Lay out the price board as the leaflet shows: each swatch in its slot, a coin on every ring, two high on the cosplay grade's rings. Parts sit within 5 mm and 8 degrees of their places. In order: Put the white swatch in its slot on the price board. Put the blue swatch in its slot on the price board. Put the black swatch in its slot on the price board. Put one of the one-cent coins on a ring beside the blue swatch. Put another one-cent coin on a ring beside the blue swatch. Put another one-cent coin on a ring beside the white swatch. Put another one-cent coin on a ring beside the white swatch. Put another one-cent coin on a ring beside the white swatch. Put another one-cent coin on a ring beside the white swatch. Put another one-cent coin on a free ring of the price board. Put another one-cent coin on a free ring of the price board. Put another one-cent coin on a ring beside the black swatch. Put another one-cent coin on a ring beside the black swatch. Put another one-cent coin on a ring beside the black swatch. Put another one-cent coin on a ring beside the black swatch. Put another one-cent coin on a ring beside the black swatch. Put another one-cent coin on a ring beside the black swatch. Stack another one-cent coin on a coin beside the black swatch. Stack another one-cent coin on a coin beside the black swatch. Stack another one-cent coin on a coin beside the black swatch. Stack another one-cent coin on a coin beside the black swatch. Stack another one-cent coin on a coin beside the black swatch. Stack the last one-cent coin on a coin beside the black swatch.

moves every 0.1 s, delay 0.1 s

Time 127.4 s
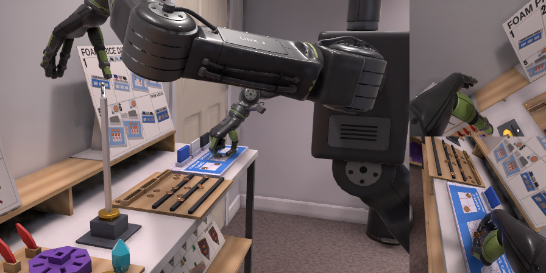C513 R514595591501600501410501457005t517532607i518560608m507545564r490542557l478541552e606523609 L437517474501600500595499469096t515512623i521394624m504394625r487393622l472396602e485501401

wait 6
R500498498
hold
hold
hold
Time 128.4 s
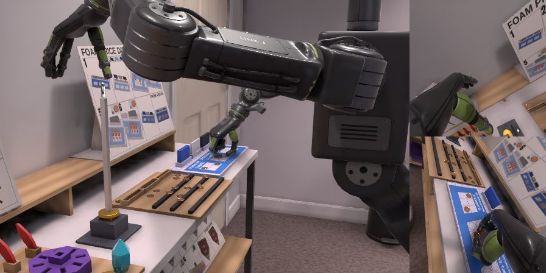C513 R514595591501600501410501457005t517532607i518560608m507545564r490542557l478541552e606523609 L437517474501600500595499469096t515512623i521394624m504394625r487393622l472396602e485501401

R500500499t500501499i501497499
R501502499501500501500t500501500i500499500
Rt500498500i500502500
R501499499t500495500i499505500
R500495499t499490500i498510499m500499502r500500502l500500502
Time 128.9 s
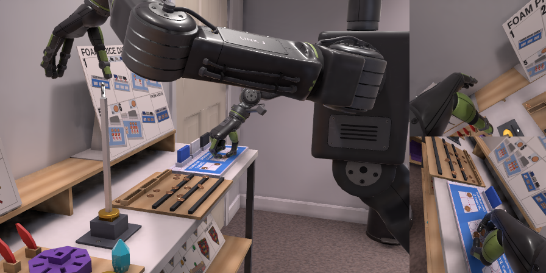C513 R514596591500600502410501457007t517531607i518561608m507545564r490542557l478541552e606523609 L437517474501600500595499469096t515512623i521394624m504394625r487393622l472396602e485501401

R500490498500501500500t500494501i499508500m500499505
R500484496500503500500t500497500m500500506r500498506l500498505
R498480490500505500500i500501500m499500506
R492482473500507500500t500501499m499500505r500500504l500500503
